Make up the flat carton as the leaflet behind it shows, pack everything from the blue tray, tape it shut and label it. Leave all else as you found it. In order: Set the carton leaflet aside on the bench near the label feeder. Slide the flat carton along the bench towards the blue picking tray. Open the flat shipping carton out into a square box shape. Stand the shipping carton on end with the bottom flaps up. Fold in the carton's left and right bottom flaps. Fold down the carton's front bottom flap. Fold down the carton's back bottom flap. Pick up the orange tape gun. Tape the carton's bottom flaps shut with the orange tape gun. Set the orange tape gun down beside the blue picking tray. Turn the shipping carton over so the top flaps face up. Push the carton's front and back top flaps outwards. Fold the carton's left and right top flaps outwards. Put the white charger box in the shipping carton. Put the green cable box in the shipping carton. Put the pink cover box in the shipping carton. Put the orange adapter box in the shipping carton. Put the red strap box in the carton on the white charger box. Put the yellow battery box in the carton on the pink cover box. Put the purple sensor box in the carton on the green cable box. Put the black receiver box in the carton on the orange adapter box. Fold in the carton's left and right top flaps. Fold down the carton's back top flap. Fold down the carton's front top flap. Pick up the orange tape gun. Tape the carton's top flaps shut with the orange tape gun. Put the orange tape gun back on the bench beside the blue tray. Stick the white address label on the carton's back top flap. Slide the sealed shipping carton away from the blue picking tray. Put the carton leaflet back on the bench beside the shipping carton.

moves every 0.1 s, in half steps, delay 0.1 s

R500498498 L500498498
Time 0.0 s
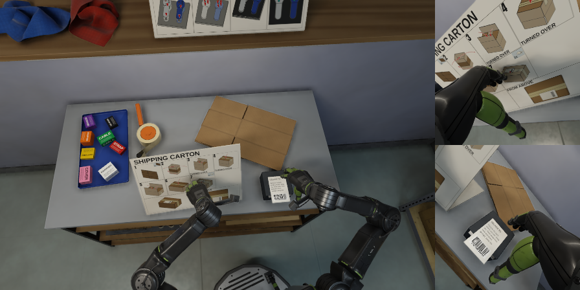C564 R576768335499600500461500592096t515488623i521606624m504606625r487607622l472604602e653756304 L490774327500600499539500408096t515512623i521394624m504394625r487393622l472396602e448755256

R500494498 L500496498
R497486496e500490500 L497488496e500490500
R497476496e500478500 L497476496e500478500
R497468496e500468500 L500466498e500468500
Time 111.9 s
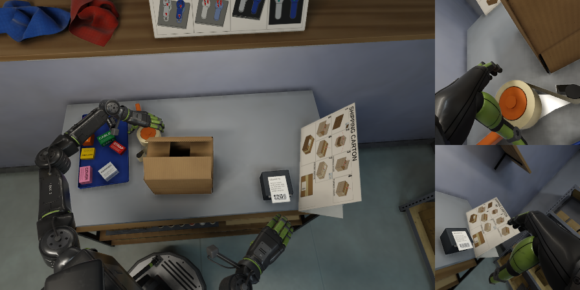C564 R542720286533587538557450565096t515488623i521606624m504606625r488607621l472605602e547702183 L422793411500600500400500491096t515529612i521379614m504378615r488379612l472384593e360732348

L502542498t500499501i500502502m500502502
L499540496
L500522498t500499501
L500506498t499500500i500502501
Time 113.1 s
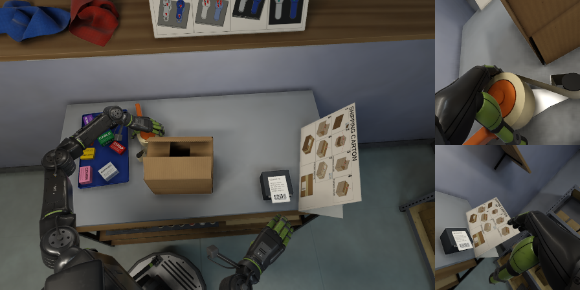C564 R542720286533587538557450565096t515488623i521606624m504606625r488607621l472605602e547702183 L422802411500600500400500491096t515523617i521386619m504385620r488383616l473391599e363735348

Li499500500m500505503r500505503l499508505
Lt500498501i500500499m500506503r500505503
Lt500498502m500505503r500505503l500504502
Lt500497502m500505503r500504503l500501501
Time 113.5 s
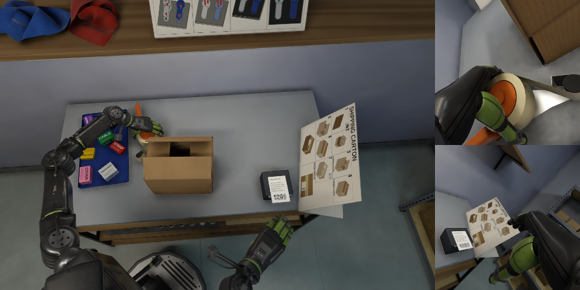C564 R542720286533587538557450565096t515488623i521606624m504606625r488607621l472605602e547702183 L422801411500600500400500491096t515519620i521386619m504392624r488390620l473402605e363735348

Lt500494503i500498499m500505501r500505502
Lt500498500m500506500r500506501
Lt500491503i500502501m500503501r500502501l499494497
Lt500477505i500509504m500507502
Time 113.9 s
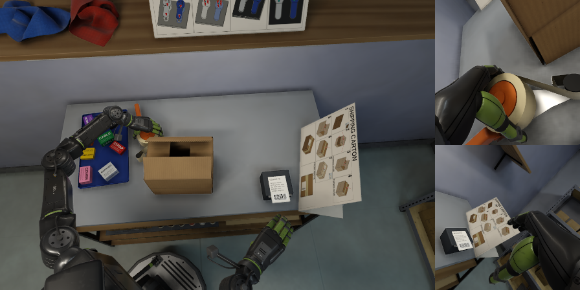C564 R542720286533587538557450565096t515488623i521606624m504606625r488607621l472605602e547702183 L422802411500600500400500491096t516516621i521386619m504393625r488394622l472399604e363735348

Lt500463505i500516505m500511502
Lt500463503i500516504m501516501r500506501l500499500
Li499515504m501519501r500510502l501502501
Lm501520501l500501500
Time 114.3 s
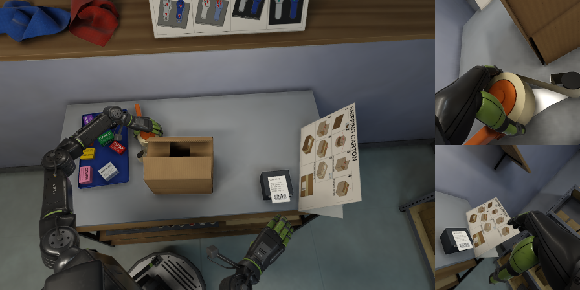C564 R542720286533587538557450565096t515488623i521606624m504606625r488607621l472605602e547702183 L422801411500600500400500491096t517507623i521391620m503391625r487393621l472397603e363735348

Lt498470502l500499500
Lr501509502l500498499
Lt496470501l500497498
Ll501500500
Lt495469502l500502501
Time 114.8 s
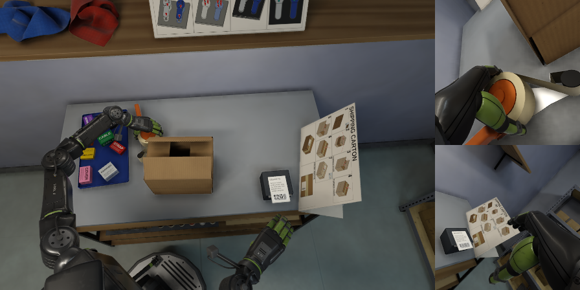C564 R542720286533587538557450565096t515488623i521606624m504606625r488607621l472605602e547702183 L422801411500600500400500491096t518507624i521389620m503390625r487393621l472396602e363735348

L500486498i500516505m502521502r502508502
L500458498
L497428496502500500500t494470501m502522502r502509502l500497499e480464499
L486412488508500499500
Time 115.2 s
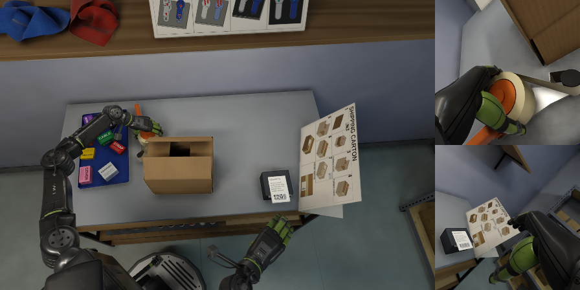C564 R542721286533587537557450565096t515488623i521606624m504606625r488607621l472605602e547702183 L422794411500600501400500491096t517507624i521389620m503390625r487392621l472398604e360732348

L469412480516500500500
L454412476522500501500
L447416471528500500500
L453424468534500499500t494472501
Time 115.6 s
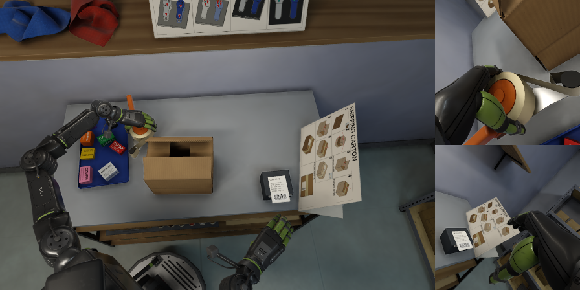C564 R542720286533587538557450565096t515488623i521606624m504606625r488607621l472605602e547702183 L414779407499599513400501491096t516507624i521389620m504390625r488392621l472396602e344723340

L466436462538500501500
L478446459542500500500
L486454456547500501500
L488458455549502501500
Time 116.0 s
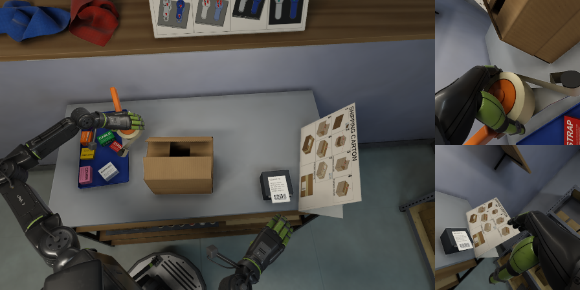C564 R542720286533587538557450565096t515488623i521606624m504606625r488607621l472605602e547702183 L407766401499590543400503491096t516507624i521389620m504390625r488392621l472396602e329715326

L490460455549502501500
L488460457551500501500
L491464463542502500500e471496450
L497478478522502499500
